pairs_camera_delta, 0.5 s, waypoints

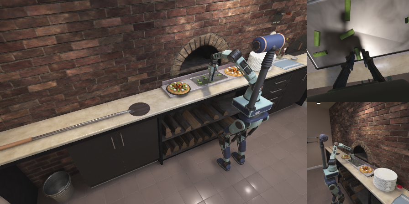R 673 -261 1961, 7 80 60, 90 -31 32, 28. Base. Camera 1030, -5 -80 -60

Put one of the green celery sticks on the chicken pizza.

position x=+1 y=+1 z=+0 rotation rx=+0.2 ry=-0.7 rz=-0.4 grip=-15 | base forward=+0 left=-1 turn_left=+0.1
